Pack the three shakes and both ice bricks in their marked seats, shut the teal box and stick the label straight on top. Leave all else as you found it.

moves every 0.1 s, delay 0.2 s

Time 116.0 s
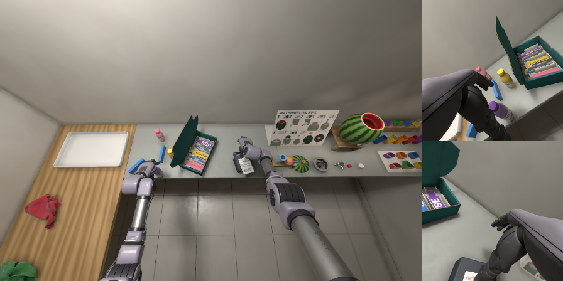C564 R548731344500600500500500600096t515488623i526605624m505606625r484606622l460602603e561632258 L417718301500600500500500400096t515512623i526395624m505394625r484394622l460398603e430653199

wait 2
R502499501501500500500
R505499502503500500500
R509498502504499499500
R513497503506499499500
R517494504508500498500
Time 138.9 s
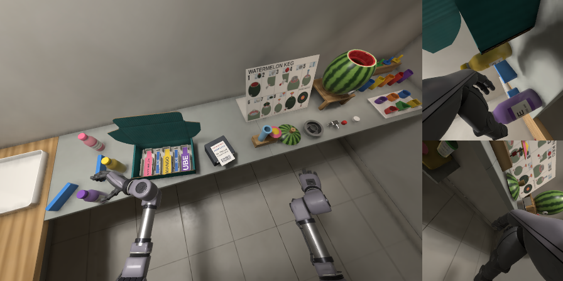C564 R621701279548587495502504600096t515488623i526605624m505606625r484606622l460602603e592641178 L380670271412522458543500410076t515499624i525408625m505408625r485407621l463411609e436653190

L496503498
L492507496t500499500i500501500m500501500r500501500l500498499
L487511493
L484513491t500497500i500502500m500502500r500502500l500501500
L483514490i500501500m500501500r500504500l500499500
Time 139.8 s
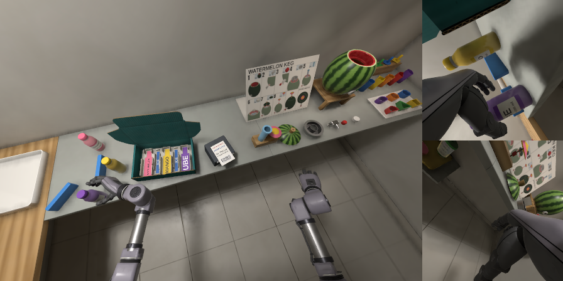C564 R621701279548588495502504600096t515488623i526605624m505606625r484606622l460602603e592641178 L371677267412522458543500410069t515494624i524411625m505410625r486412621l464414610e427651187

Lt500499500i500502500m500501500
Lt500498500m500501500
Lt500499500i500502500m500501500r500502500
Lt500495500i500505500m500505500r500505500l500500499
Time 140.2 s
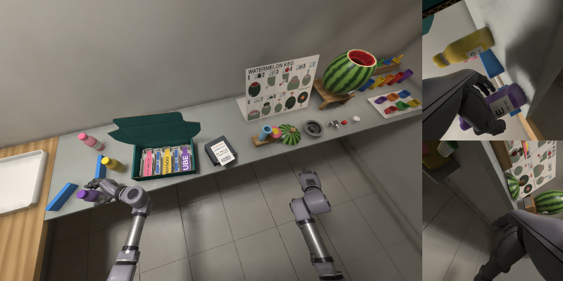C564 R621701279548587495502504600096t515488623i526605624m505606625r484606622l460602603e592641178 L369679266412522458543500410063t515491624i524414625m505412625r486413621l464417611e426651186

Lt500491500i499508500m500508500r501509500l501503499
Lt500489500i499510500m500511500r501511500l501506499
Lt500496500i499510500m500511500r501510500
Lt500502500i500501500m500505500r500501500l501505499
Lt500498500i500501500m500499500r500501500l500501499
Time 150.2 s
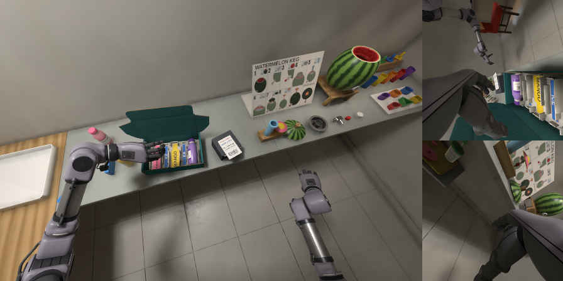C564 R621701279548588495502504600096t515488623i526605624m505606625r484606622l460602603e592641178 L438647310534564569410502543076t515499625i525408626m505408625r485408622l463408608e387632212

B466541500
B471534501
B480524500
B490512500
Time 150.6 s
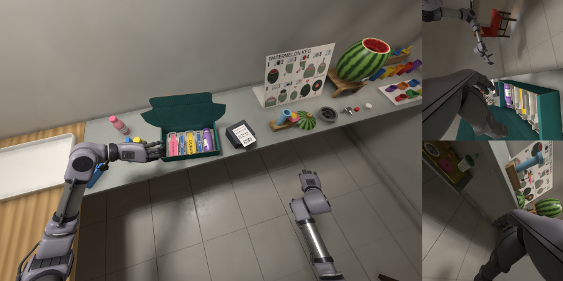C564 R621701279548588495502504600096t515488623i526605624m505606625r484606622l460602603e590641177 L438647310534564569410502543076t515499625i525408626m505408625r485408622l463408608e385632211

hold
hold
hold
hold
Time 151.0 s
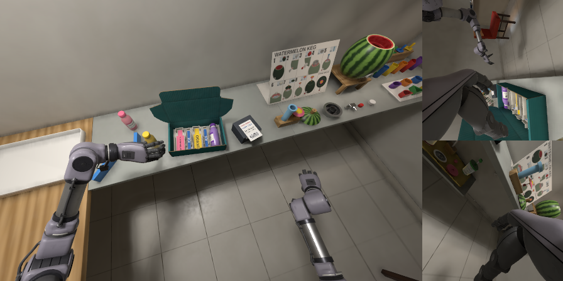C564 R621701279548587495502504600096t515488623i526605624m505606625r484606622l460602603e592642178 L438647310534564569410502543076t515499625i525408626m505408625r485408622l463408608e387632212

hold
hold
L499500501
L493500504501498499500
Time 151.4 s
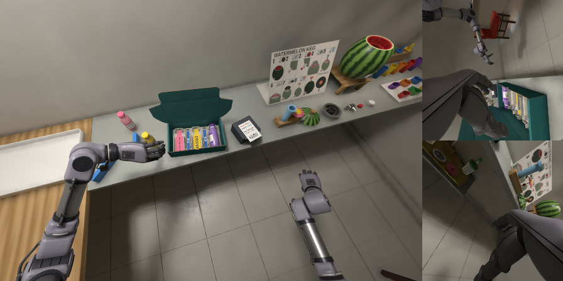C564 R621701279548587495502504600096t515488623i526605624m505606625r484606622l460602603e592642178 L438647310534564569410502543076t515499625i525408626m505408625r485408622l463408608e387632212

L485499510501496499500
L470499518503492498500
L457499527505488497500
L446501530508484497500
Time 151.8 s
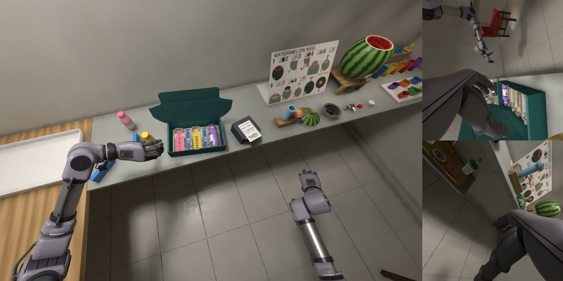C564 R621701279548587495502504600096t515488623i526605624m505606625r484606622l460602603e592641178 L431646314531562572407503538076t515499625i525408626m505408625r485408622l463408608e383628213

L441503532510481498500
L441509533512477498500
L445515535514474498500
L452526536516470500500
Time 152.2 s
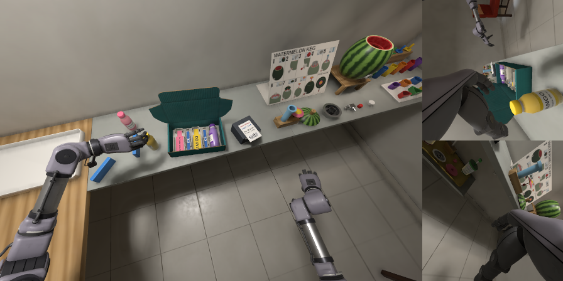C564 R621701279548588495502504600096t515488623i526605624m505606625r484606622l460602603e592641178 L410647326516553583401503517076t515499625i525408626m505408625r485408622l463408608e376621211

L460535537516468502500
L475544534515470505500
L490546529513475507500
L500536520508483506500
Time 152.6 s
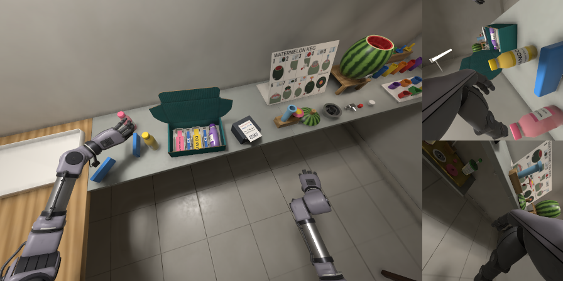C564 R621701279548587495502504600096t515488623i526605624m505606625r484606622l460602603e592641178 L389657342479534592403504476076t515499625i525408626m505408625r485408622l463408608e389633214

L502520512503491504500
L500508506
L500503502
hold
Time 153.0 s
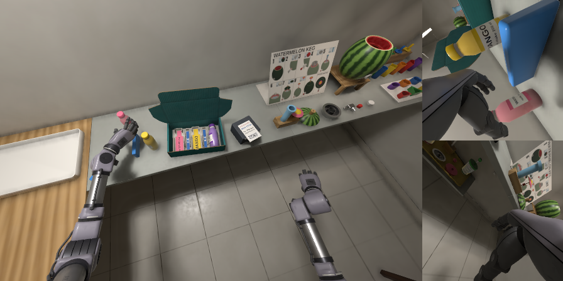C564 R621701279548587495502504600096t515488623i526605624m505606625r484606622l460602603e592642178 L387669349458523588410501457076t515499625i525408626m505408625r485408622l463408608e401641219

hold
hold
hold
L498503503
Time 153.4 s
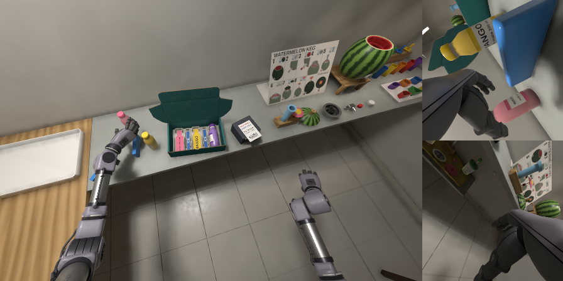C564 R621701279548587495502504600096t515488623i526605624m505606625r484606622l460602603e592642178 L388670350458523588410500457076t515499625i525408626m505408625r485408622l463408608e402641219

L497507508t500499500i500501500m500501500r500501500l500501500
L494511514t500498500
L492513517t500493500i500503500m500502500r500504500l501503501
L491513517t500499500i500502500m500503500r500503500
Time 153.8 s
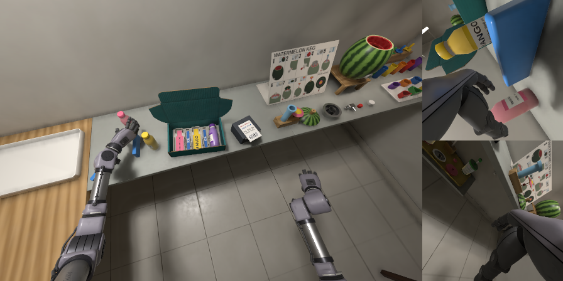C564 R621701279548587495502504600096t515488623i526605624m505606625r484606622l460602603e592642178 L386673354458523588410500457074t515498625i525409626m505408625r485408622l463409608e402640223

L492512516t500497500i500504500m500505500r500504500l501504501
L494511513t500498500i500501500m500501500r500503500
L495508510t500491500i500504500m500502500
L497505505t500499500i500502500m500502500
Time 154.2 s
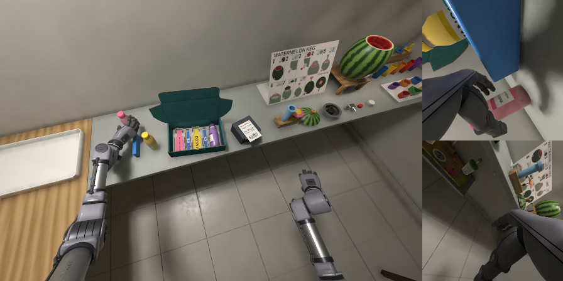C564 R621701279548587495502504600096t515488623i526605624m505606625r484606622l460602603e592642178 L383677359458522588410501457067t515495625i524412626m505412625r486412622l464413609e403636233

Lt500498500m500502500
Lt500503500
Lt500500499i500501500m500501500r500502500l500502500
Lt500496500i500505500m500505500r500505500l501505500
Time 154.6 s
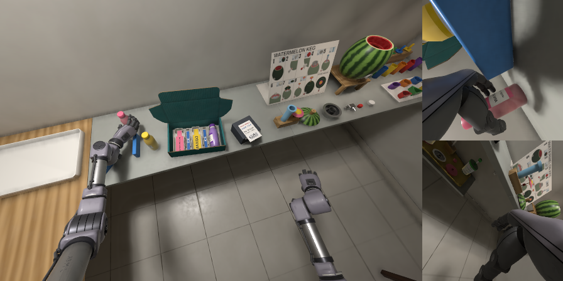C564 R621701279548587495502504600096t515488623i526605624m505606625r484606622l460602603e592642178 L383678360458523588410500457063t515492625i524414626m505414625r486413622l464414609e403635236

Lt500492500i499508500m500508500r501508500l502508500
Lt500490500i499510500m500511500r501510500l502509500
Lt500494500m500507500r501507500l501504500
Lt500498500i500501500m500499500l500502500
L500500500t501492499i500501500m500499500r500501500
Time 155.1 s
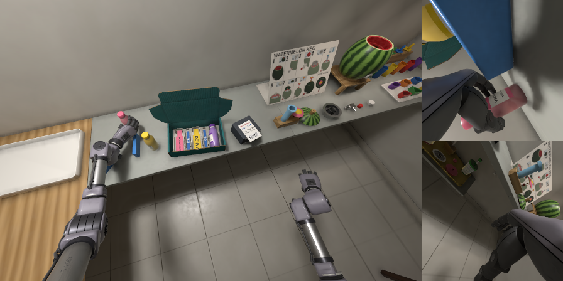C564 R621701279548587495502504600096t515488623i526605624m505606625r484606622l460602603e592642178 L383678360458523588410500457046t515484625i523424626m505423625r487423622l466424609e403635236

Lt501485497i500504499m500501499r500502500
L500499500i500506499
L500494500t501484497i499511498m500507499l500502500
L501488499r500504499l501505500
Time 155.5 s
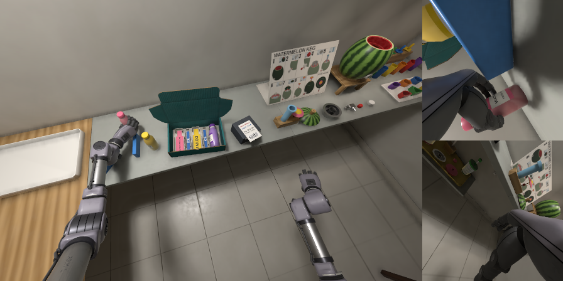C564 R621701279548587495502504600096t515488623i526605624m505606625r484606622l460602603e592642178 L383678361458523588410500457044t515481624i523423625m505422625r486422622l466424609e403635236

L502479496m500507499
L503474492t500484497r500504499
L504477492m500505499
L503483494
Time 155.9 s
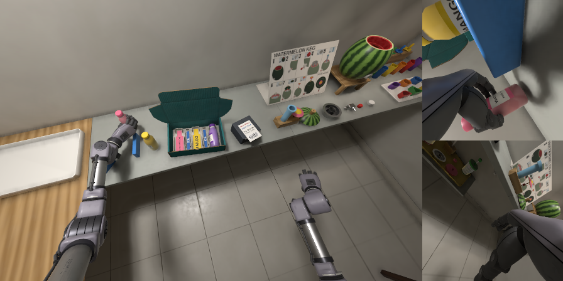C564 R621701279548588495502504600096t515488623i526605624m505606625r484606622l460602603e592642178 L383673359458523588410500457042t516481624i523425625m505423625r487424622l467428609e402637230

L502491498
hold
L500499500
hold
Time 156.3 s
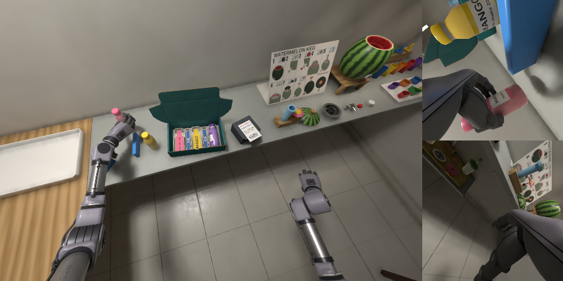C564 R621701279548587495502504600096t515488623i526605624m505606625r484606622l460602603e592641178 L384667357458523588410500457042t516481624i523425625m505423625r487424622l467429609e402638227

hold
L501494499
L502486496
L505472493501501500500
L509460490501502499500
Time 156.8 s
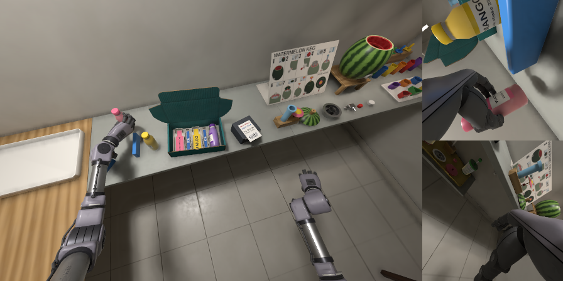C564 R621701279548587495502504600096t515488623i526605624m505606625r484606622l460602603e592642178 L385665357458523588410500457042t516481624i523425625m505423625r487424622l467429609e401639226

L516451488499503497500
L525447487496504494500
L538451485490505490500t499484497
L549459482485505487500
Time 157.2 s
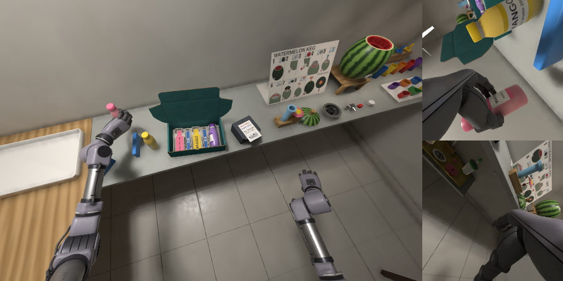C564 R621701279548588495502504600096t515488623i526605624m505606625r484606622l460602603e592641178 L390648352462525589408502460042t516481624i523425625m505423625r487424621l467429609e398638220

L556474478480503485500
L560486475475502484500
L558498474472501484500
L556505475470500485500
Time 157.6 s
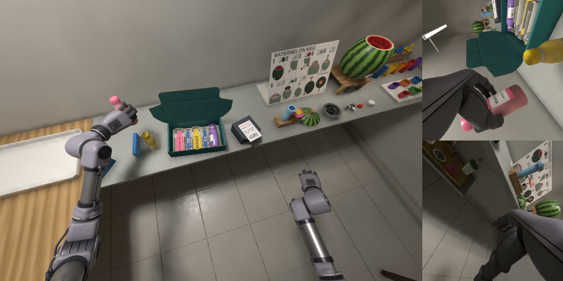C564 R621701279548587495502504600096t515488623i526605624m505606625r484606622l460602603e592642178 L414635342475556579408511463042t515482624i523425625m505423625r487424621l467429609e404641223

L553514480467499488500
L554522486464499490500
L554531499462502495500
L552538509462506499500
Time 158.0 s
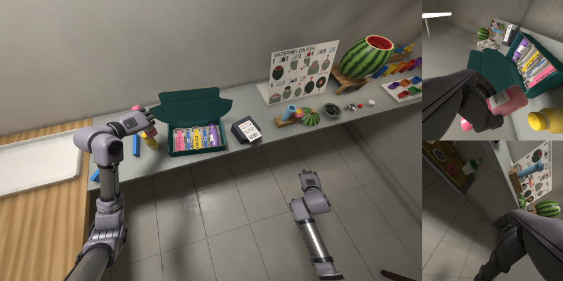C564 R621701279548587495502505600096t515488623i526605624m505606625r484606622l460602603e592642178 L433640332485585550410510457042t515482624i523425625m505424625r487424621l467429609e427644236

L545538515467510503500t500482497m500506499l500501500
L535539516473512506500t502489498i500506500m500506500l500499500
L523539514480513508500t500511503i500495502m500500501r500501501
L513532510487511507500t500514503
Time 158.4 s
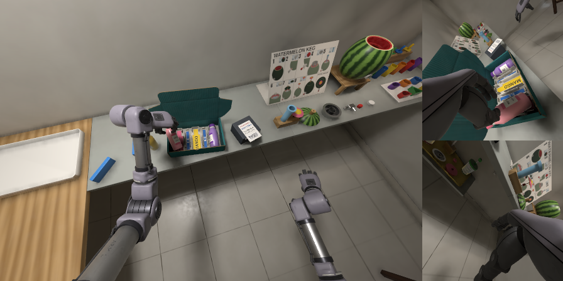C564 R621701279548587495502504600096t515488623i526605624m505606625r484606622l460602603e592642178 L452656334486599504407489465019t515466621i522434624m505429624r487427621l467429609e449633256

L505517504494506504500
hold
hold
L500501500500500500500t501500500m500501500r500501500
